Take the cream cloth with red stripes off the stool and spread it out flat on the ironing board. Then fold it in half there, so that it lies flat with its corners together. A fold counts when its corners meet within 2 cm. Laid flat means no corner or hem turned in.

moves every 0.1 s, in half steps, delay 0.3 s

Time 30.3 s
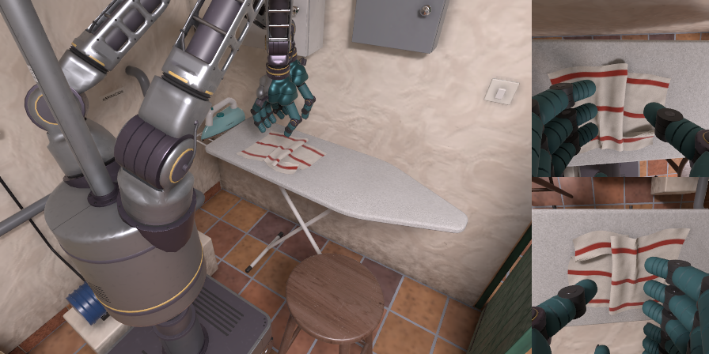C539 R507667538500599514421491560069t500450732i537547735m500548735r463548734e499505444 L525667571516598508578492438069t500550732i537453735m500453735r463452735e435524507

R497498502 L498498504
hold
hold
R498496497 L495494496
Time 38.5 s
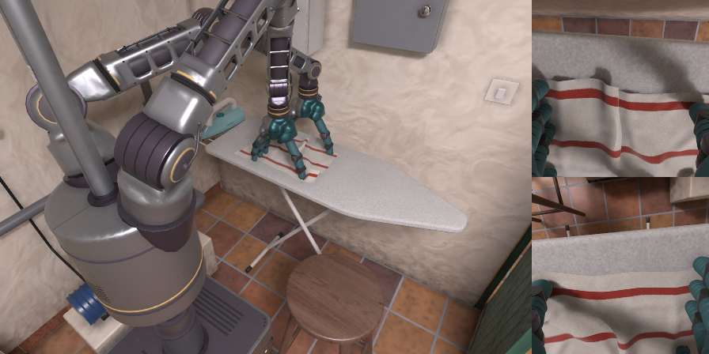C539 R506710531500600500427500568202t500381732i537617735m500617734r463617734e500529470 L537709569500600501582501443202t500619732i537384735m500383734r463383734e453568516

Li500501500e482530534
Li500500501e479530533
Li500499500e479532533
R499498498 Le480534532
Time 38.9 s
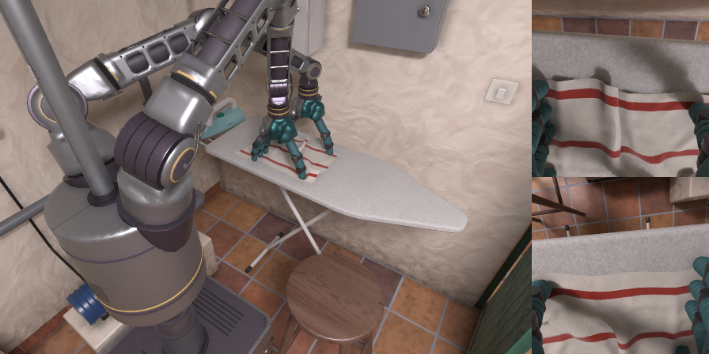C539 R506710531500600500427500568202t500380731i537617735m500617734r463617734e501529470 L537709569500600501582501443202t500619732i537385735m500383734r463383734e449569522

L496498501e479538533
Le482540531
L497494499502500503500
Rt500500501 L499488498506500508500
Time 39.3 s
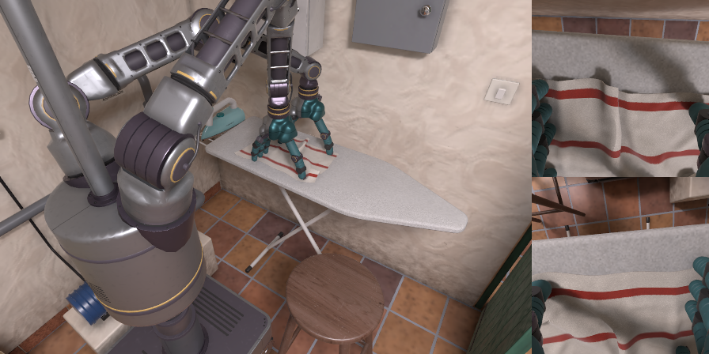C539 R506710531500600500427500568202t500380731i537617735m500617734r463617734e501529470 L537709569500600501582501443202t500619732i537384735m500383734r463383734e444573529

L504486495508500512500
L506488491508500512500
L511492491
L517496489t500501500
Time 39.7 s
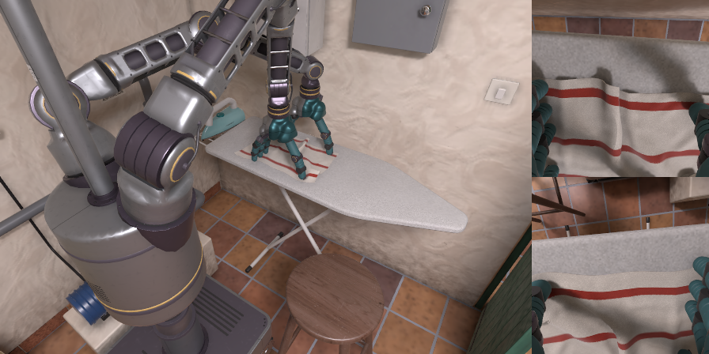C539 R506710531500600500427500568202t500380732i537617735m500617734r463617734e501529470 L537708569495600504582506444202t500619732i537384735m500383734r463383734e445575528

L519500490
L519498490
Rt500500499 L520500487
L520500487
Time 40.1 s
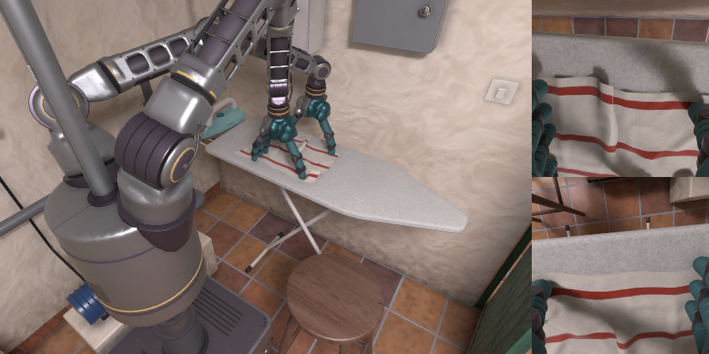C539 R506710531500600500427500568202t500380732i537617735m500617734r463617734e500529470 L540707567493600505582509444202t500619732i537384735m500383734r463383734e450579523

L513500491
L506500494t500502499
hold
hold
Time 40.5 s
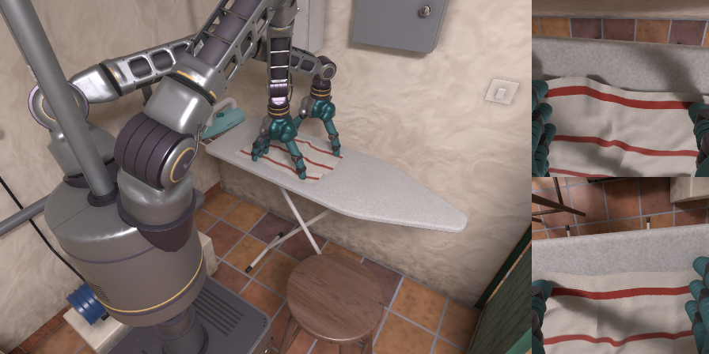C539 R506710531500600500427500568202t500380732i537617735m500617734r463617734e501529470 L545707565493600505582509444202t500618732i537384735m500383734r463383734e453583520

R497498499
hold
Rt500501501
Rt500503501i500499500m500498500r500498500 L496498498502500503500t500500499m500501500r500502500
R497482499t500508501i500493500m500493500r500492500 L494482499t500494500i500506500m500507500r500507500
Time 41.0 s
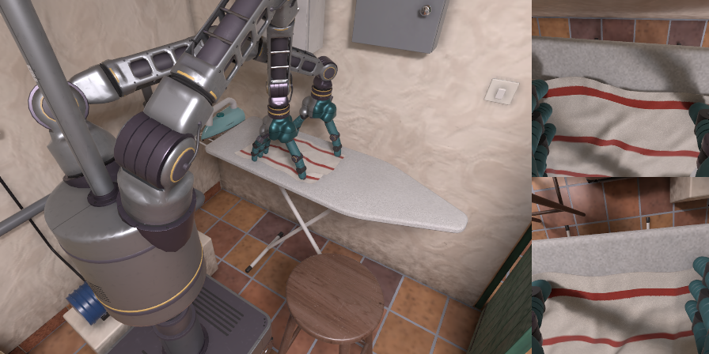C539 R506710531500600500426500568202t500380731i537617735m500617734r463617734e501529470 L545707565493600505582509444202t500619732i537384735m500383734r463383734e453583520

R497458499t500513500i500488500m500488500r500487500 L493458500t500488500i500511500m500512500r500512500
R497430499t500511500i500489500m500488500r500488500 L486430504502500499500t500487501i500511500m500511500r500512500
R497412499503498501500t500509500i500489500m500488500r500488500 L479410504501500497500t500490500i500510500m500511500r500512500e474438519
R498402504503496501500t500507500i500489500m500488500r500488500 L468402507501502494500t500493500i500510500m500511500r500512500e454422535
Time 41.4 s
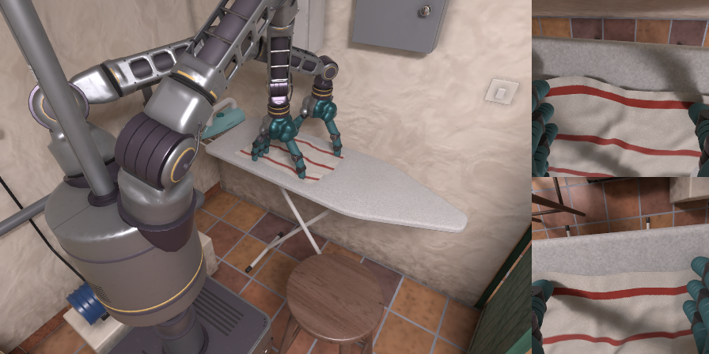C539 R506707531500600501426500568193t500388732i537609735m500609735r463609735e500526468 L545704565492599506582510444195t500614732i537390735m500391735r463391735e453581520

R501398509503496501500t500506500i500489500m500489500r500488500 L461400507501504490500t500494500i500510500m500511500r500512500e437408542
R501396512503496501500t500506500i500489500m500488500r500488500 L453400509499504488500t500494500i500510500m500511500r500512500e424402538
R501394512503494501500t500507499i500489500m500488500r500488500 L451398509498504487500t500493500i500510500m500511500r500512500e420404531
R502392511504494502500t500508499i500489500m500488500r500488500 L449398507498504487500t500492499i500510499m500511500r500512500e422414527
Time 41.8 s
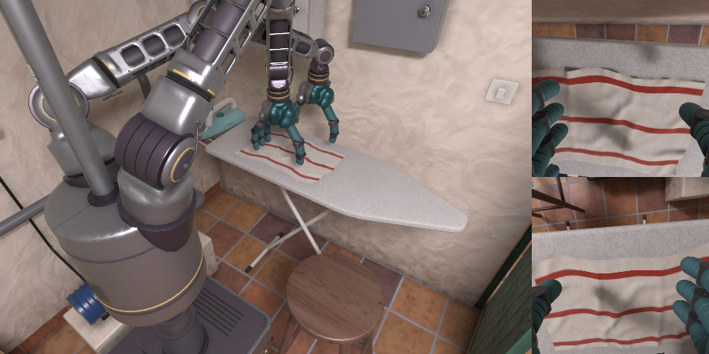C539 R506688532500600504425498566168t500398733i537595735m500594735r463593735e499515457 L540686566497600508582507443169t500603732i537404735m500405735r463407735e442560526

R503396512504494502500t500509499i500489500m500488500r500488500 L451402506498506489500t500491499i500510499m500511500r500512500e423428522
R504412509503494501500t500510500i500489500m500488500r500488500 L458418506497504492500t500491500i500511500m500511500r500512500
R503436508501496502500t500510500i500489500m500488500r500488500 L470438505496502493500t500490500i500512500m500511500r500512500
R500462507501498502500t500511500i500489500m500488500r500488500 L482464505496502498500t500490500i500513500m500512500r500512500
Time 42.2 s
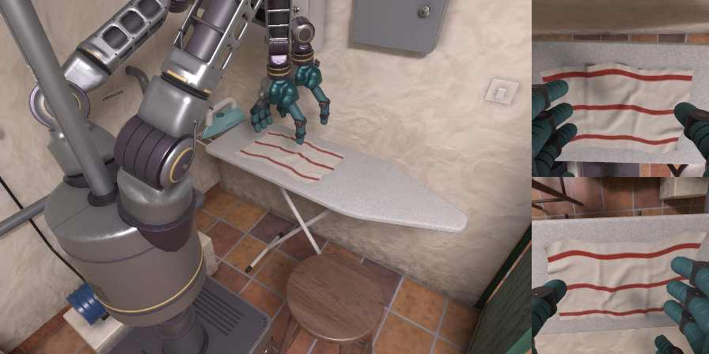C539 R507666535500600508422495562145t500407732i537582735m500579735r463579735e498505444 L530665568508599510580500439147t500594732i537416734m500418735r463421735e424537531

R499484503t500511500i500488500m500488500r500488500 L492484503t500489500i500512500m500512500r500512500
Rt500511500i500488500m500488500r500488500 Lt500489500i500512500m500512500r500512500
R499498498t500512500i500488500m500488500r500488500 Lt500489500i500512500m500512500r500512500
Rt500511500i500488500m500488500r500488500 Lt500489500i500512500m500512500r500512500
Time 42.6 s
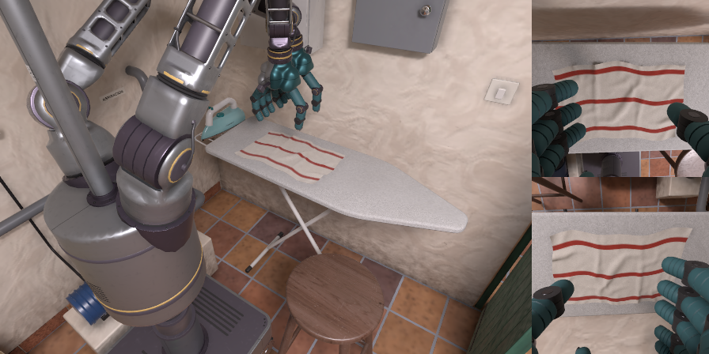C539 R507657536499600509421494561118t500418732i537568735m500565735r463564734e498502440 L526657569512599509578496438122t500583732i537431734m500432735r463436735e416530532

Rt500511500i500488500m500489500r500495500 Lt500490500i500512500m500512500r500505500
Rt500512500i500495500m500495500r500495500 Lt500489500i500511500m500505500r500505500
Rt500512500i500495500m500496500r500496500 L498496497t500488500i500505500m500505500r500504500
Rt500512500i500496500 Lt500488500i500504500m500504500
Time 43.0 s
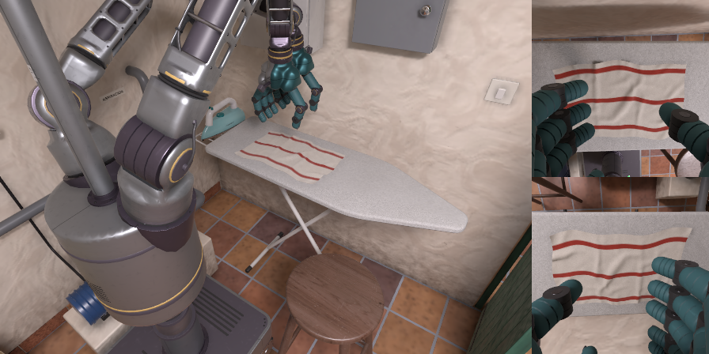C539 R508657536499600509421494561092t500431732i537554735m500551735r463551735e498502440 L527657569511599508578496438096t500571732i537445735m500447735r463449735e417531532

Rt500512500 L498496497t500488500
Rt500504499i500497499m500497499r500497499 Lt500499500i500501500m500501500
Rt500510498i500493499m500494499r500494499 Lt500495499i500504499m500504499r500503499
Rt500504500i500499500m500501500r500500501 Lt500496500i500501500m500501500r500501500
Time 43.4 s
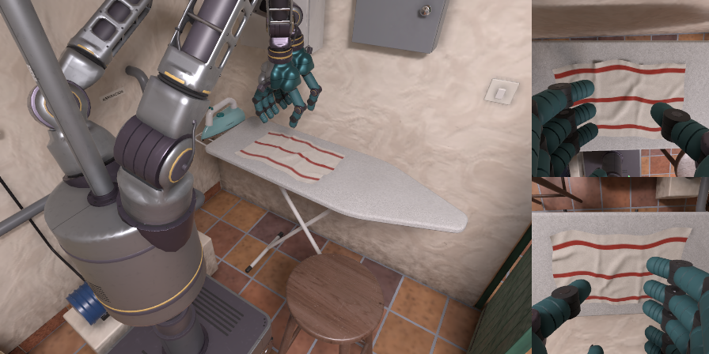C539 R508657536499600509421494561075t500444732i537548735m500547735r463548735e498502440 L527657568511599508578497438077t500557732i537452735m500452735r463452735e417531532

Rt500506500i500498500m500499500r500499500 Lt500495500
Rt500500501i500503501m500503501r500503501 Lt500499500m500499500
R496512501i500502500r500502500 L500512500t500494499i500503500m500503500r500503500
R493538500498500501500 L503536505498498501500t500498500i500501500m500501500r500501500
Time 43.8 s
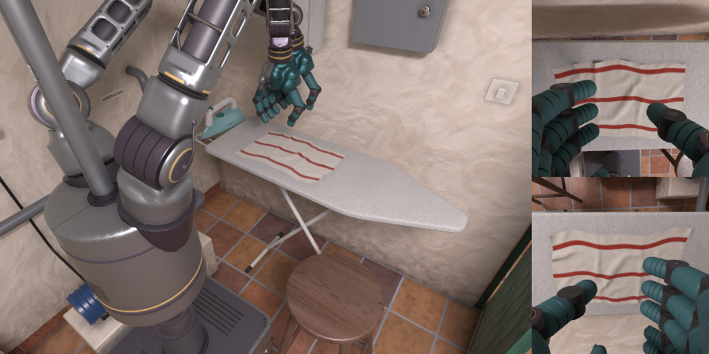C539 R508657536499600509421494561066t500451731i537545734m500545734r463545735e498502440 L527657568511599508578497438071t500553732i537453734m500454735r463454734e417531532

R491568501m500501500 L505568511495498503500t500498500i500499500m500499500r500499500
R492592503496498501500 L508592516494498506500
R491604504e510558570 L509604518494498506500i500499500e545594521
R489608502497498502500e510564570 L510606515496496505500e544600519
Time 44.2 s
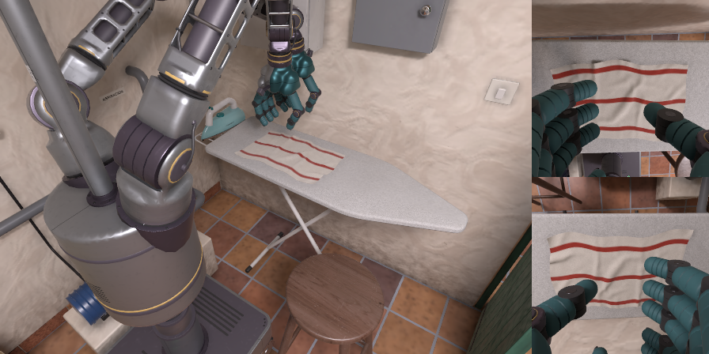C539 R507665536498600507421494561067t500451732i537547735m500546735r463547735e499506445 L527664569509599506579497439067t500550732i537454734m500455735r463455735e420536533

R487606502498498501500e513568566 L508604516495496503500
R488604501498498501500e514572565 L509604513497498502500
R488596501 L509594513499498503500
R494580502501498497500 L506582508502498503500
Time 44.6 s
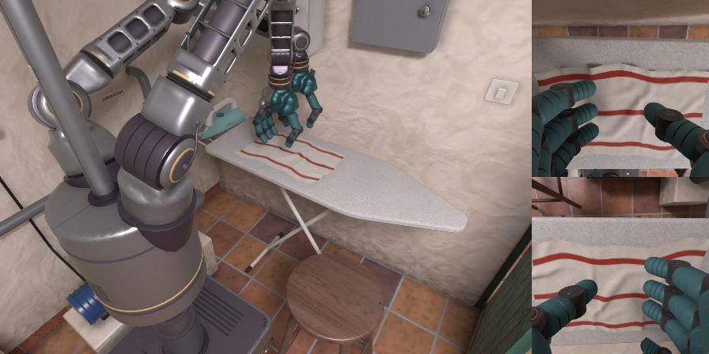C539 R505688537497600503420495560068t500451732i537547734m500547735r463547735e502518458 L530687573503600501581498441069t500550732i537453734m500453735r463453735e430556537

R494562499499498496500 L502562503504500502500
R494544499 L499546498507500503500
R497526499501500497500 L499526498
hold
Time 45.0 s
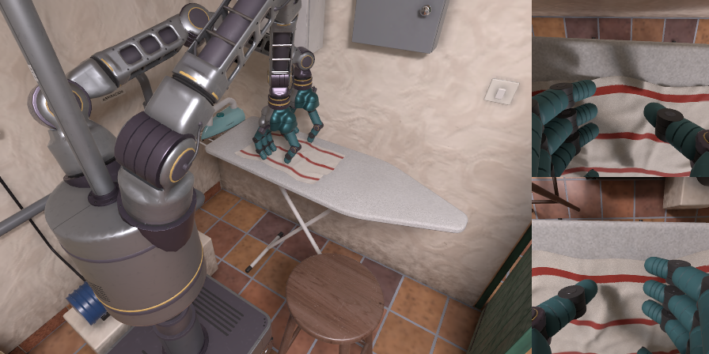C539 R504707537497600501419497559068t500451732i537547734m500547735r463547735e503529469 L531706575499600499581500442069t500550732i537453734m500453735r463453735e437573536

R497504499502500499500
Rt500498501
Rt500499501m500499500r500499500 Lm500501500r500501500
Rt500504500i500495500m500495500r500495500 Lt500496500i500505500m500505500r500505500
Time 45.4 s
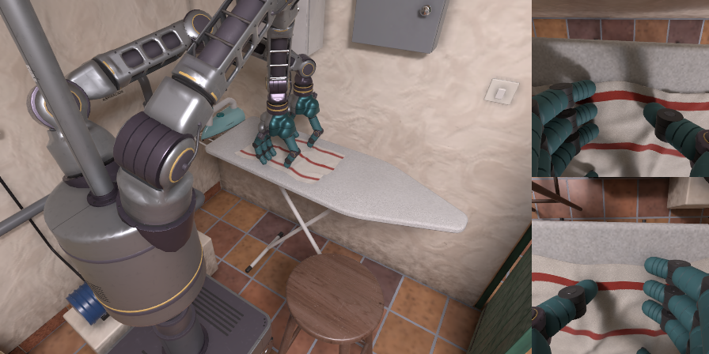C539 R504710537499600501419499559067t500451731i537547734m500547735r463547735e501531472 L531709575499600501581501442068t500549731i537453734m500453735r463453735e438575535

hold
R500500500t500505500i500495500m500495500r500495500 L497500499m500505500r500505500
Ri500495500m500495500r500495500 L497500499t500496500i500505500m500505500r500505500
Rt500504500i500495500m500495500r500495500 Lt500496500m500505500r500505500
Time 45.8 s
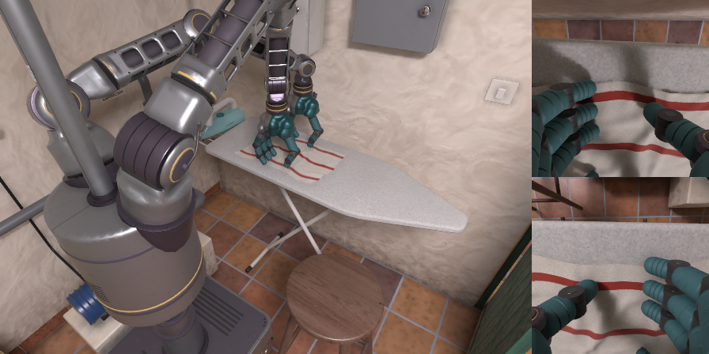C539 R504710537499600501419499559063t500453732i537543734m500543735r463544735e500531472 L531709575499600501581501442064t500548732i537456734m500456735r463456735e438575535

R496500501t500504500i500495500m500495500r500495500 Lt500496500i500505500m500505500r500505500
Rt500500501i500495500m500495500r500495500 Lt500496500i500504500m500505500r500505500
Ri500495500m500495500r500495500 Lt500496500i500504500m500505500r500505500
Ri500495500m500495500r500495500 Lt500496500i500504500m500505500r500505500
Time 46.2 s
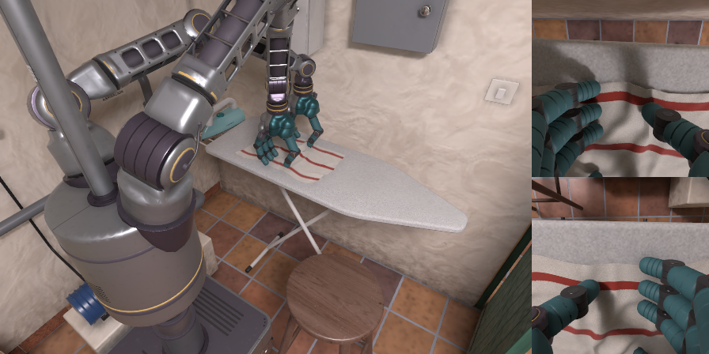C539 R504710537499600501419499559055t500455732i537538734m500538735r463538735e500531472 L532709575499600501581501442057t500546732i537460734m500461735r463462735e438574535

Ri500495500m500495500r500495500 Lt500495500i500504500m500505500r500505500
Ri500495500m500495500r500495500 Li500504500m500505500r500505500
Rt500500499i500495500m500495500r500495500 Lt500495500i500504500m500505500r500505500
Ri500495500m500495500r500495500 Lt500499500i500504500m500505500r500505500
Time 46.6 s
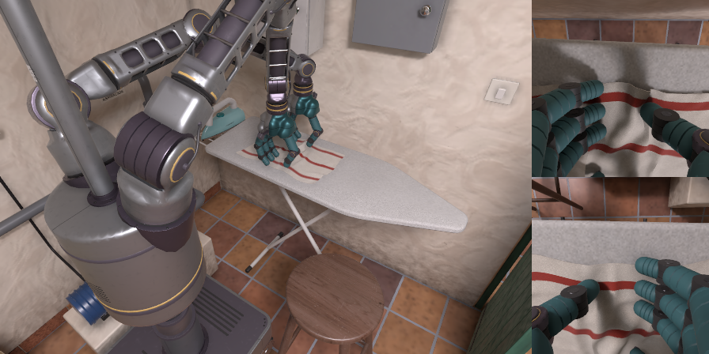C539 R504709537499600501419499559050t500454732i537532734m500532735r463532735e500531472 L532709575500600501581501442049t500544732i537465734m500467735r463467735e438574535

Ri500495500m500495500r500495500 Li500504500m500505500r500505500
Ri500495500m500495500r500495500 L496500501t500501500i500504500m500505500r500505500
Rt500499500i500495500m500495500r500495500 Li500504500m500505500r500505500
Ri500495500m500495500r500495500 Li500504500m500505500r500506500
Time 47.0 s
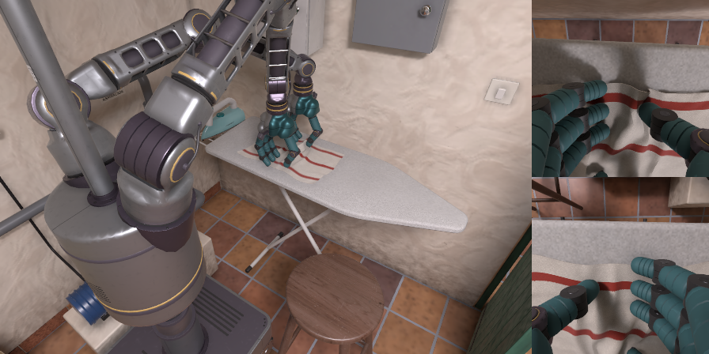C539 R504710537499600501419499559044t500454731i537526734m500526735r463526735e500531472 L532709575500600501581501442042t500542732i537470734m500472735r463472735e438574535

Ri500495500m500495500r500495500 Li500504500m500505500r500506500
Ri500495500m500495500r500495500 Li500504501m500505500r500506500
Ri500495500m500495500r500495500 Li500504501m500505500r500506500
Ri500495500m500495500r500495500 Li500505500m500505500r500506500
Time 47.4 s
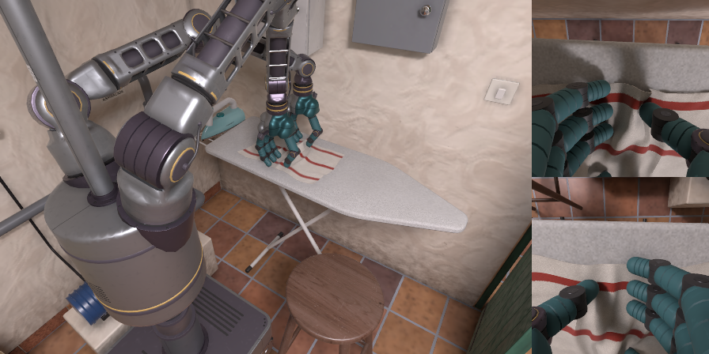C539 R504710538499600501419499559039t500453731i537520734m500520735r463520735e501531472 L531709575499600501581501442037t500543732i537475734m500478735r463478735e438574535

Ri500495500m500495500r500495500 Li500506500m500505500r500506500
Rt500499501i500495500m500494500r500495500 L498500497i500506500m500505500r500506500
Ri500495500m500494500r500495500 Li500505500m500505500r500507499
Ri500495500m500494500r500494500 Li500506500m500505500r500507499
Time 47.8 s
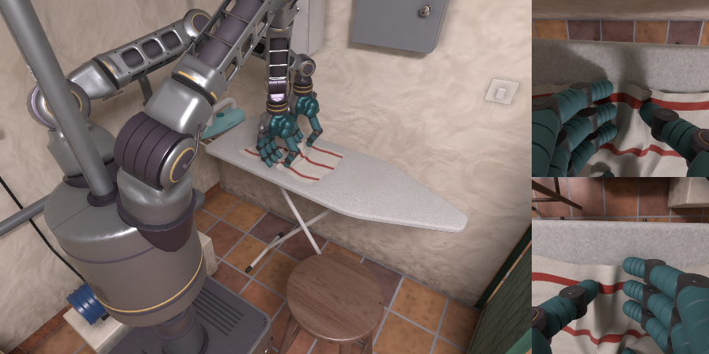C539 R504710538499600501419499559033t500453731i537514734m500515735r463515735e501531472 L531709575499600501581501442031t500544732i537480735m500484735r463484735e438574535

Ri500495500m500494500r500494500 Li500506500m500506500r500507500
Ri500495500r500495500 Li500506500m500506500r500505500
Rt500505499i500498499m500497499r500498499 Li500506500m500505500r500504500
R499500498t500513497i500495497m500495497r500495497 Li500506499
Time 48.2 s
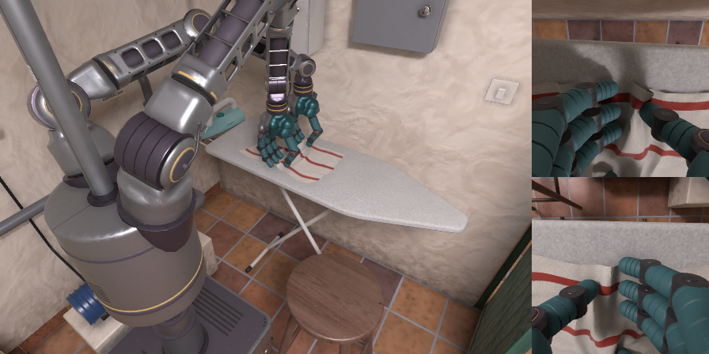C539 R504709538499600501419499559026t500453732i537509735m500508735r463508735e501531472 L531709575499600501581501442025t500543732i537486735m500490735r463491735e438574535

Rt500520495i500493496m500492496r500492496 Li500502500r500501500
Rt500518495i500493497m500492496 Lt500492498i500503498m500504498r500504498
Rt500512497i500494498m500493498r500494498 Lt500485496i500506497m500508496r500507496
Rt500508499i500495499m500496499r500496499 Lt500481495i500508496m500510496r500509496
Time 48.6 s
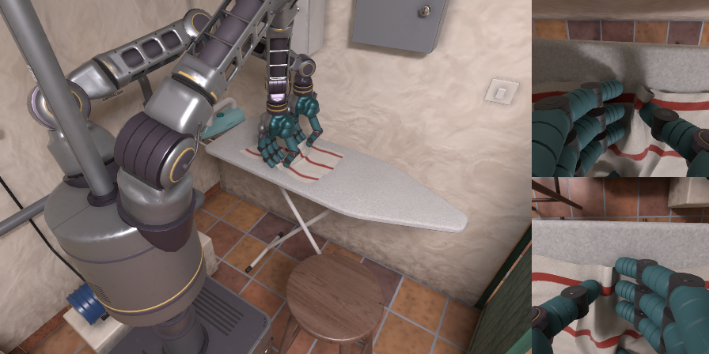C539 R504710537499600501419499559011t500463729i537503732m500502733r463502732e501531472 L531709575499600501581501442021t500543732i537492735m500494735r463495735e438574535

Lt500485496i500507497
Rt500507499 Lt500490498i500506499
Lt500492498i500504499
R497494499t500507498 L497494499t500492498i500503500
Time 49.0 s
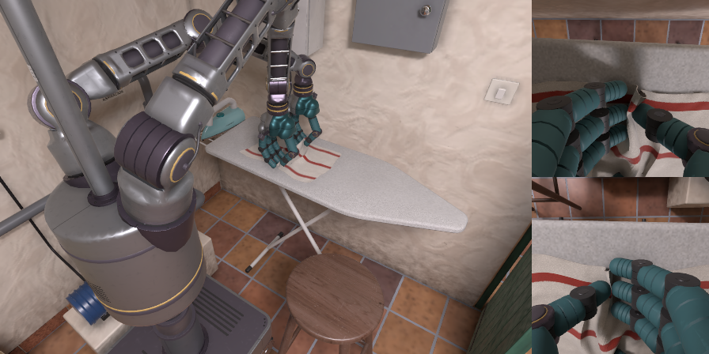C539 R504710537498600501419498559000t500472728i537496730m500500732r463496731e501531471 L531709575499600501581502442000t500529728i537499731m500501732r463503731e438574535

L497494499t500492498i500503500
R497496499
Lm500506497
Lt500493498
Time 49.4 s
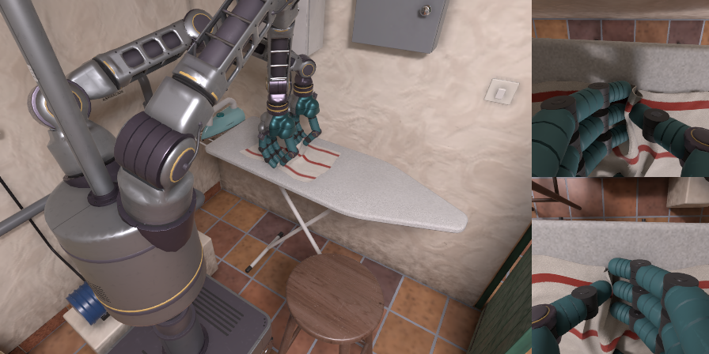C539 R504710538498600501419498559000t500473728i537496730m500501733r463496730e501531471 L531709575499600502581502442000t500527728i537503731m500499733r463504731e438574535

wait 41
R501474497 L499474496501500497500
R501450494 L501452494504500495500
R503424493 L503426493507500493500t500493498
R503416491 L501418490507500493500e478442500
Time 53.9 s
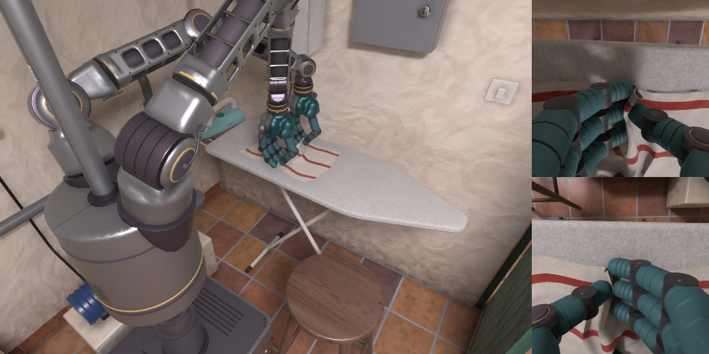C539 R504709537498600501419498559000t500473728i537496730m500501733r463496730e501530470 L531708575499600502581502442000t500526729i537505731m500498733r463504731e438573535

R507408493501500497500 L503408493507500493500t500493497e479440497
R507404493502500496500 L504406492504500495500t500493497e481448493
R506400494504500495500 L507400493504500495500e486450490
R506402491505500497500 L506400491503500498500e488454486
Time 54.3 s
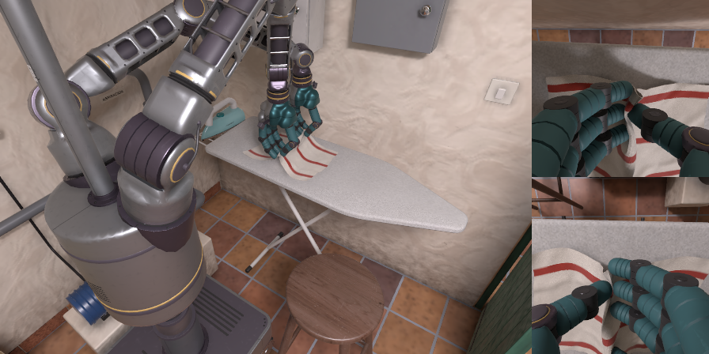C539 R505692536499600503419498559000t500473728i537496730m500501733r463496730e500519461 L533692574505600508581500442000t500525729i537505731m500498734r463504731e432557534

R509404489505500497500 L509402489503500498500e493458483
R517414486502500496500 L516414485503500498500e501470480
R531464475 L530466473e524506482
R546518467 L544518466e548544485
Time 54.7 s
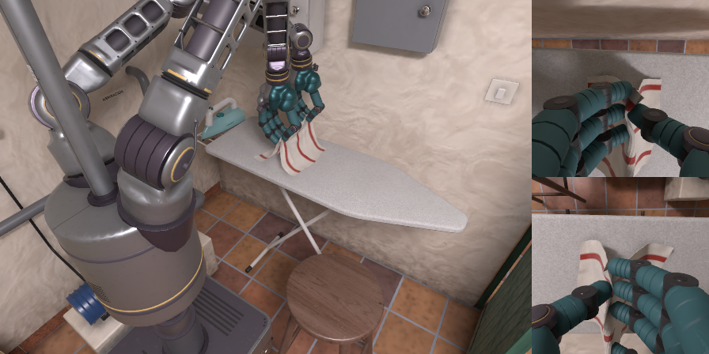C539 R507672535503600508419498559000t500473728i537496730m500501733r463496730e497506449 L535672573509599511581500442000t500525729i537505731m500497734r463504731e428543531

R554556462497500502500 L552558463498500504500
R553560465496500505500 L553564465
R548556464 L548558464498500501500
R545550463498500501500 L543552464
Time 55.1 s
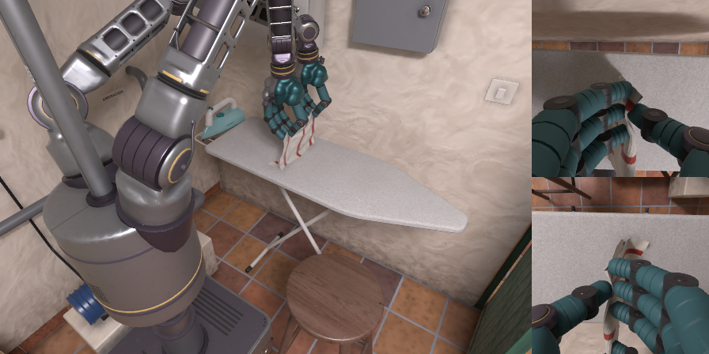C539 R515672529503600507419499559000t500473728i537496730m500501733r463496730e500506444 L543672566508599511581500442000t500525729i537505731m500497734r463504731e435547527

R542550462 L544550461499500498500
R543548464 L543550464
R546546465 L546548465
R545542463501502497500 L546544465505500497500
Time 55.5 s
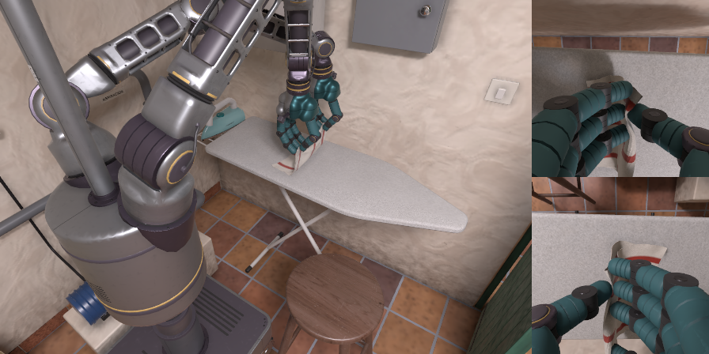C539 R526685521501600505419498559000t500473728i537496730m500501733r463496730e509513445 L553684559506599509581500442000t500525729i537505731m500497734r463504731e446560522

R545538463502502496500 L546538465
R543534464504500495500 L543534464506500494500
R542532465 L543532467506500494500
R542530465505500497500 L543530467506500494500
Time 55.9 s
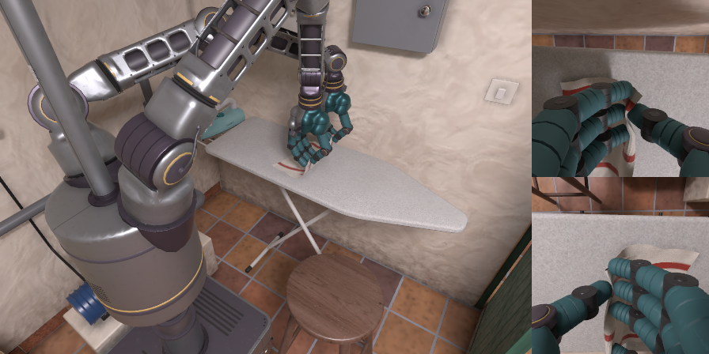C539 R536695514502600505419498559000t500473728i537496730m500501733r463496730e514518444 L564694551506599510581501442000t500525729i537505731m500497734r463504731e455572514

R544530466507500496500 L544530466506502494500
R544528466 L542528465507502493500
R538524470504500495500 L537526469
R529518476 L529518476504500495500
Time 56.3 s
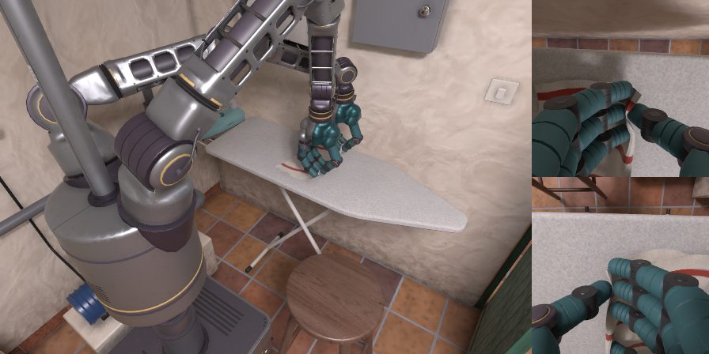C539 R546702507503600509419498559000t500473728i537496730m500501733r463496730e520522441 L573701545509599512581500442000t500525729i537505731m500497734r463504731e462583506

R514508486 L513510487
R504500495 L502500496502500496500
L496494501
R496496501
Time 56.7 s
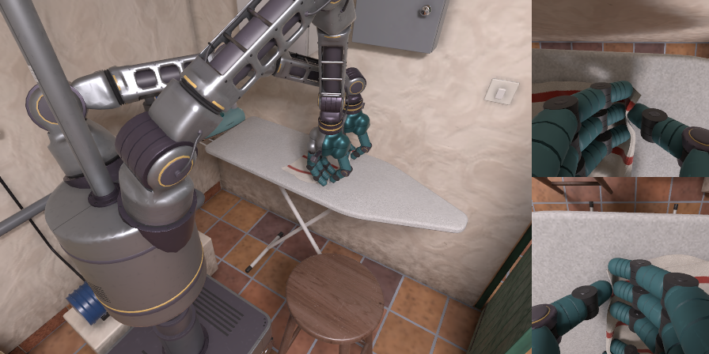C539 R553707502505599511419498558000t500473728i537496730m500501733r463496730e524525439 L580706540510598515581500442000t500525729i537505731m500497734r463504731e466591499

R496496501
Rt500506498
hold
hold
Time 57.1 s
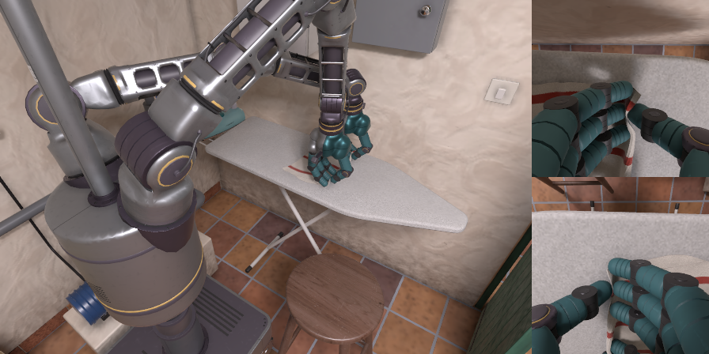C539 R553707502505599511419498559000t500473728i537496730m500501733r463496730e523525439 L580706540511598515581500442000t500525729i537505731m500497734r463504731e466589499

L493496500
hold
hold
hold
R497496499
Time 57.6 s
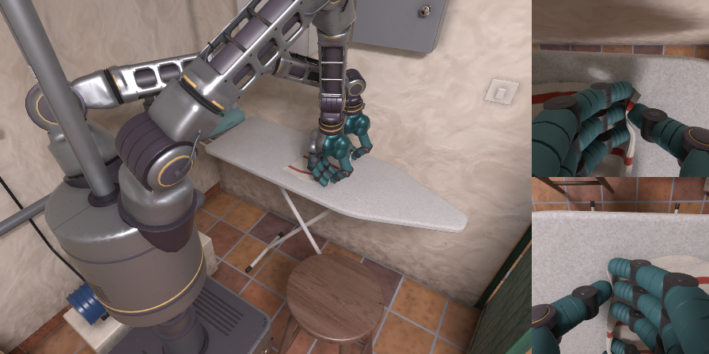C539 R553707502505599510419498558000t500474728i537496730m500501733r463496730e523525439 L580706540511598515581500442000t500525729i537505731m500497734r463504731e466589500

hold
Rt500504498i500505501m500499498r500505501 L496496498t500496498i500495501m500503498r500496501
R501496497t500493501i500523504m500517501r500523504 L498496497t500507501i500476504m500484501r500477504
R504496495502500499500t500481503i500534504m500530502r500533504 L500494493502500499500t500520503i500457504m500468501r500467503
R506494494503500498500t500476504i500538503m500536502r500538503 L503494491503500498500t500525503i500465502m500461501r500463502
R508494490505500497500t500482503 L507494488505500497500t500520503
R511494488505500497500i500521500m500520500r500520500 L508494487i500483500m500482500r500479501
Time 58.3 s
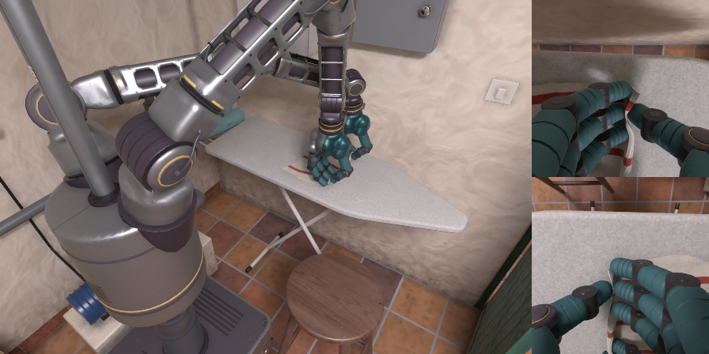C539 R553707502506599510419498559008t500472728i537508732m500509733r463508733e523525439 L581706540512598515581500442008t500527729i537492733m500491734r463492733e466590499

R515494483504500495500i500512500r500512500 L513494484505500497500m500492500
R518494483504500495500 L517494482505500497500r500491500
R519494482505500497500 L518492481506500494500
R523494480507502496500 L520492480507500493500
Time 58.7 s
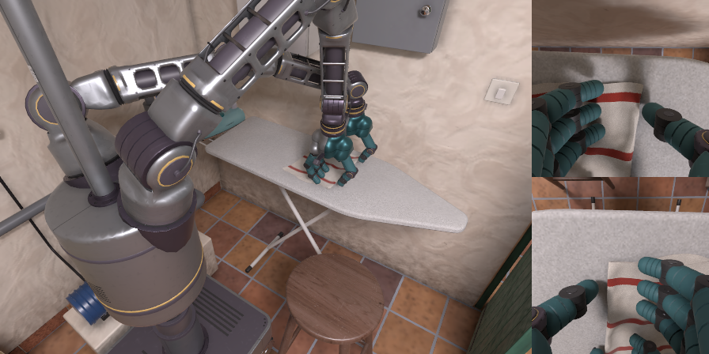C539 R555707500507599514419498558063t500451732i537543734m500542735r463542735e523523437 L583706538513598518581500442066t500549732i537459734m500455734r463459734e467590496

R523494477508500494500 L522494478510500493500
R522494478507500493500 L521494477510500493500e509516477
R523492477507500493500 L519492478507500493500
R521492484507500496500 L518492481506500494500
